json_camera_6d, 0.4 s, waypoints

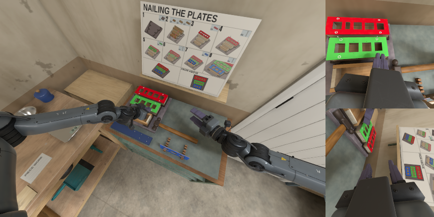R 156 32 566, -56 -52 64, -15 -69 -70, 50. L -90 7 702, 43 -11 90, 80 51 -32, 2. Base. Head 8 58. Camera 728, 0 -53 -85
{"right": {"position": [0.156, 0.032, 0.566], "rotation": [-0.813, 0.492, -0.311, -0.152, -0.695, -0.703], "gripper": 0.050}, "left": {"position": [-0.090, 0.007, 0.702], "rotation": [0.422, -0.852, -0.310, 0.798, 0.511, -0.320], "gripper": 0.002}, "base": [0.000, 0.000, 0.000], "head": [0.139, 1.011]}

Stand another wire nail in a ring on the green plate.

{"right": {"position": [0.156, 0.033, 0.566], "rotation": [-0.813, 0.493, -0.311, -0.152, -0.695, -0.703], "gripper": 0.050}, "left": {"position": [-0.076, -0.007, 0.723], "rotation": [0.420, -0.852, -0.311, 0.800, 0.510, -0.317], "gripper": 0.000}, "base": [0.000, 0.000, 0.000], "head": [0.139, 1.012]}
